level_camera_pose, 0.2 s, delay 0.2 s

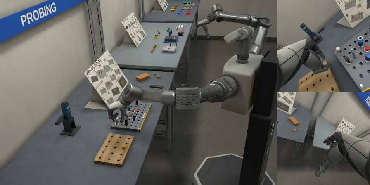R 447 701 2124, 0 100 0, -82 0 58, 104, tips 9 -10 133, 25 112 135, 7 113 135, -11 113 131. L -168 897 1310, -1 100 -1, 95 0 -32, 15, tips 15 -28 134, 16 -73 136, 7 -46 80, -11 -44 72. Base. Camera 1000, -3 48 87, 100 5 0
R612675781500600500418500558104t500500500i500500500m500500500r500500500 L458724577499600499595500468015t500500500i500500500m500500500r500500500 B500500500

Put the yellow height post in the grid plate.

L464725554500600499591499458015i501500500
